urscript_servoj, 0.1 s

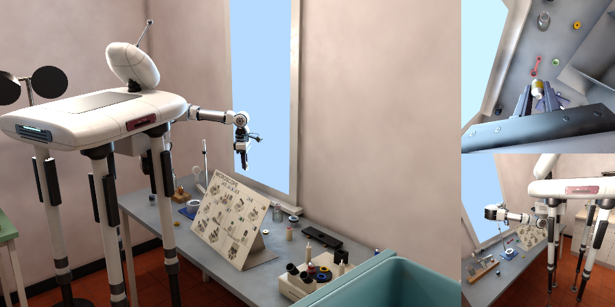R joints -40 109 91 109 72 80 1, 694 -141 252, 1 -6 -100, -93 -36 1, 23. Torso joints 671. Base. Camera -1021 -1260 1026, 77 54 -33, 56 -83 -3
servoj([-0.6914, 1.8944, 1.5839, 1.8957, 1.2544, 1.4027, 0.0228])
rq_move(202)
set_torso([0.671])
set_base([0.000, 0.000, 0.0000])

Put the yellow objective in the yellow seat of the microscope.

servoj([-0.6902, 1.8954, 1.5837, 1.8959, 1.2543, 1.4031, 0.0215])
rq_move(215)
set_base([-0.009, -0.028, 0.0018])
